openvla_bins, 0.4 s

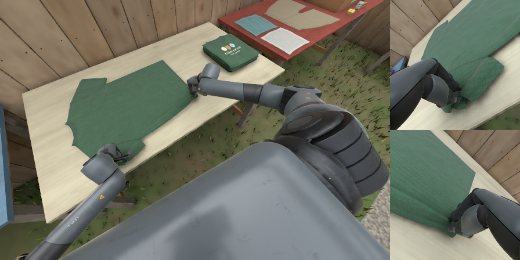R -9 -217 825, 0 48 88, -62 -69 38, 0, tips 16 36 124, 24 53 126, 6 53 126, -13 47 121. L -338 124 635, -1 49 87, 60 70 -38, 0, tips 15 -37 124, 24 -50 125, 6 -51 125, -13 -47 121. Base. Camera 1451, 0 -49 -87

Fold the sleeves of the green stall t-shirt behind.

137 137 121 128 128 128 0 128 128 128 128 128 128 128 128 128 128 128 128 137 137 121 128 128 128 0 128 128 128 128 128 128 128 128 128 128 128 128 128 128 128
